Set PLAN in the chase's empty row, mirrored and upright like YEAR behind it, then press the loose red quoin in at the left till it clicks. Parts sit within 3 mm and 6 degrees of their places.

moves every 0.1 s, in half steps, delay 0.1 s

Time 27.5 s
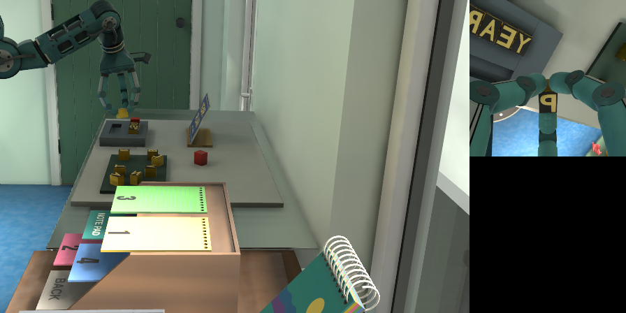C519 R430601633516597484496484401019t500490652i509505653m472516652e362566606

R480508528523554517500
R485514521518544513500
R488522516514534510500
R493530509507518505500
R496536503502506502500
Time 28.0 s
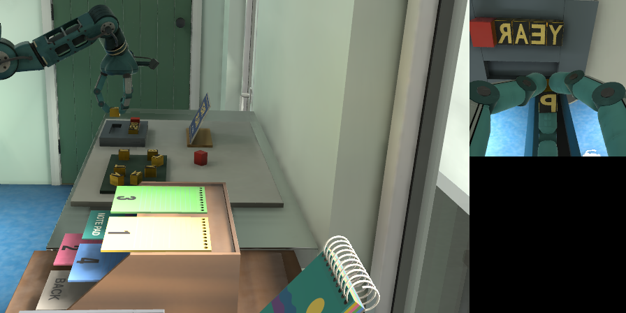C519 R426604640500600497459497409019t500490652i509505653m472516652e360567605

R500532500
R500522498
R500510498
hold
R500500500
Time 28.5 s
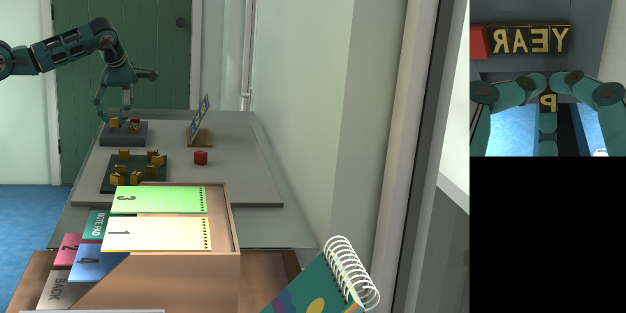C519 R426611640499600498457497410019t500490652i509505653m472516652e358568604

hold
R500500500500500498500
R497502496500500488500
R495504493502498477500
R492506491502498475500
R493508493502500477500
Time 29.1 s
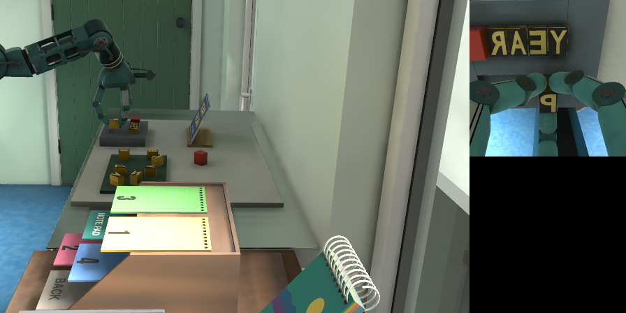C519 R425612639510600499457503410019t500490652i509505653m472516652e350569602

R497510494501500484500
R500510498
R500508500
R496504501500500500500
R496504499499500506500
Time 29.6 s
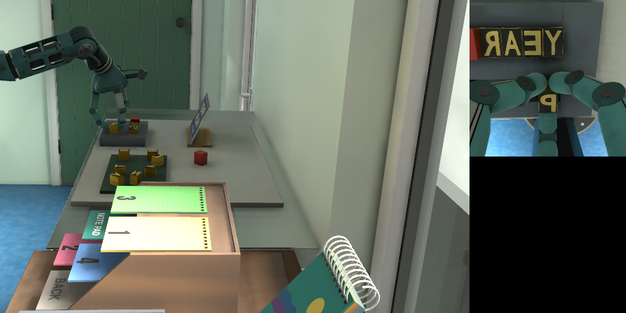C519 R425614638519598499458507410019t500490652i509505653m472516652e345570600

R502504498499500516500
R506506497498500523500
R508508497497500521500t500501501i499500500m502499501
R506508497499500518500i499499499
R505506495500500512500t500501502m504498501
